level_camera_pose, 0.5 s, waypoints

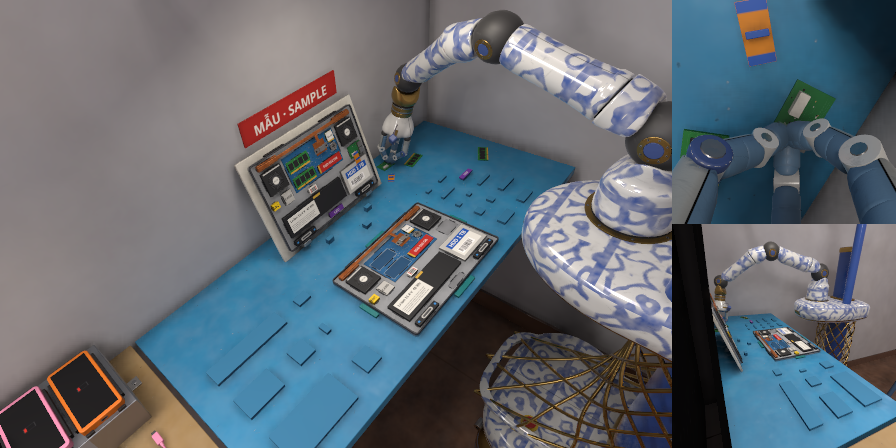R 79 753 1103, -21 98 -1, -67 -14 73, 0, tips 0 -4 146, 6 5 146, -5 5 146. Base. Camera 775, -8 67 74, 99 12 0
R520688526479598499433486573000t500500500i500500500m500500500 B500500500

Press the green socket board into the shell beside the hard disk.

R520684526479598499432486572016t500487501i508503500m492502500
